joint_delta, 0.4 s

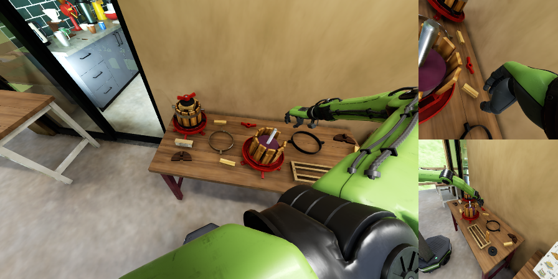R joints -51 102 68 16 86, 434 -652 225, 6 -24 -97, 99 14 2, 26, tips 15 26 125, 24 67 126, 6 67 125, -10 40 66. Torso joints 811. Base. Head -23 53. Camera 119 -29 779, 56 -24 -80, -39 -92 0

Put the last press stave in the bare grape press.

R469450399510532499t500500500i500500500m500499500r500500500 E500500
